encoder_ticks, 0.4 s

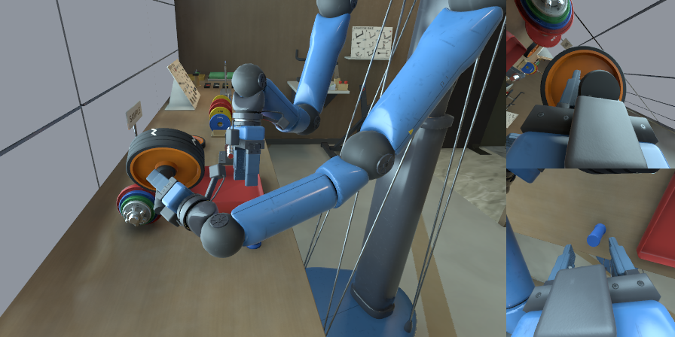R joints -29 16 109 10 -111 34, 478 41 187, 14 25 -96, 1 -97 -25, 62. L joints 2 30 49 96 -75 26, 667 20 202, 31 -95 5, 58 23 78, 36. Torso joints 721. Base. Camera 727 637 524, -37 -82 -43, -91 40 2
1723,2234,3288,2159,785,2430,62,2068,2390,2604,3140,1200,2343,36,721,0,0,2048

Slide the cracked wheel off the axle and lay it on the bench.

1924,2246,3328,2405,793,2357,66,2067,2388,2607,3145,1200,2345,0,722,0,0,2048
